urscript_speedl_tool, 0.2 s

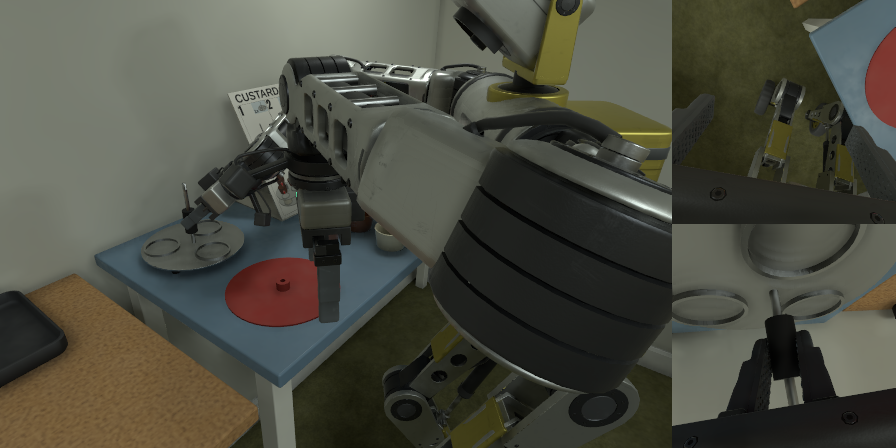R -282 394 779, -75 64 15, -19 0 -98, 21. L -17 292 426, 0 100 0, -14 0 99, 110. Base. Camera 463, 0 46 89, 100 0 0

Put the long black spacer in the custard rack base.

speedl(in_tool([0.017, 0.000, 0.014, 0.00, 0.00, 0.00]), a=5) # right
rq_move(221) # right
speedl(in_tool([0.000, 0.000, 0.000, 0.00, 0.00, 0.00]), a=5) # left
rq_move(0) # left
set_base([0.000, 0.000, 0.00])
